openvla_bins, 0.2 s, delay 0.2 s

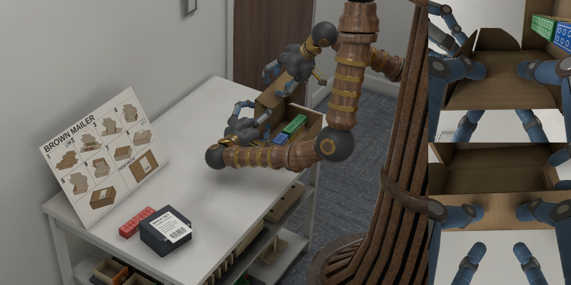R 225 -212 2269, -44 46 77, -90 -17 -41, 65, tips 0 -42 179, 42 1 179, 0 42 179, -42 0 179. L 158 -91 2265, 52 -49 70, 60 79 10, 69, tips 0 45 178, 39 2 177, 0 -44 178, -45 1 178. Base. Camera 1445, -1 -80 -60

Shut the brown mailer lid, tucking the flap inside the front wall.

128 128 128 127 129 126 86 128 128 128 128 128 128 128 128 128 128 128 128 121 134 121 128 128 127 86 128 128 128 127 128 128 128 128 128 128 128 128 128 128 128
